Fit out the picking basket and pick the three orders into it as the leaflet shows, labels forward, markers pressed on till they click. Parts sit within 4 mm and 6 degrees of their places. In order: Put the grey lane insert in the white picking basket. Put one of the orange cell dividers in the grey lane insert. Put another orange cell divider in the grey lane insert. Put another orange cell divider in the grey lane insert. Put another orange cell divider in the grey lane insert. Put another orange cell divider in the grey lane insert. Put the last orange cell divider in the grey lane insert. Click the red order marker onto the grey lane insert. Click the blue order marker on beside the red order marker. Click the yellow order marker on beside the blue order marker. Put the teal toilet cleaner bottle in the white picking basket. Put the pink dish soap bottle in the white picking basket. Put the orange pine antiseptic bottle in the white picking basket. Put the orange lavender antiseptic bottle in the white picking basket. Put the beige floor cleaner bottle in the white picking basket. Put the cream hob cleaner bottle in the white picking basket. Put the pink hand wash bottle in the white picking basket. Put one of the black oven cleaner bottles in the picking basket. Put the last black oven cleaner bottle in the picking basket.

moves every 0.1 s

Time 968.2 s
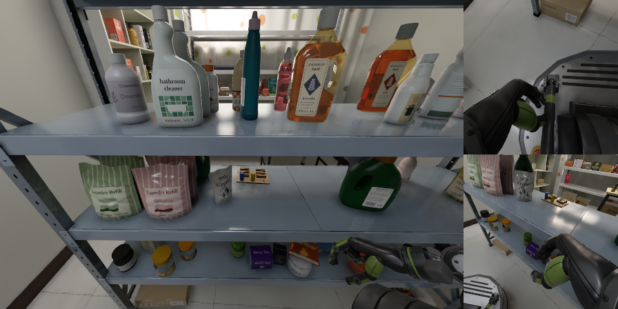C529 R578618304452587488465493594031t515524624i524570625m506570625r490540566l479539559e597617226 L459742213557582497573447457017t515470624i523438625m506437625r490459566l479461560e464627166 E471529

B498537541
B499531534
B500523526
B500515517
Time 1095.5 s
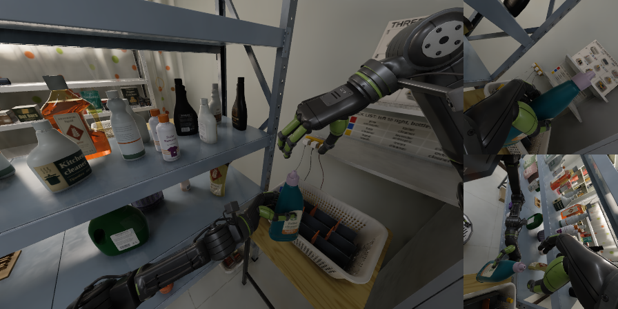C530 R544541324497595531400500492068t515505624i524588625m507588625r490540566l479539559e613548290 L545591328600502497497500400041t514482624i520426625m504425625r487425621l473412610e430614277 E493530

R499510499501500499500
R500521501i500495500m500495500
R500528502500499500500i500499500m500499500
R500531502500499500500t500510500i499495500m500495500r500500499l500500499
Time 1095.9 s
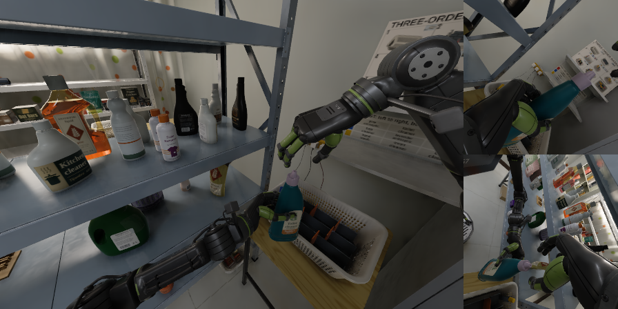C530 R544549325498595531400500491057t515512624i524583625m507583625r490540566l479539559e616552288 L545591328600502497497500400041t514482624i520426625m504425625r487425621l473412610e430614277 E493530

R499529502t500504500i499498500m500498500r500501500l500499500
R499525502t500511499i499494499m500494499r500501498l500500498
R499521502t499495500i500501500m500501500r500500501l500500501
R498517502
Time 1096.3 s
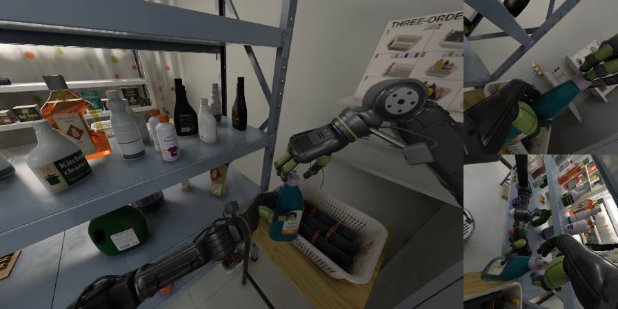C530 R544561326498595531400501491044t515520624i523579625m507579625r490541565l479539558e619558285 L545591328600502497497500400041t514482624i520426625m504425625r487425621l473412610e430614277 E493530

R498510500
hold
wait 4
R499498499
hold
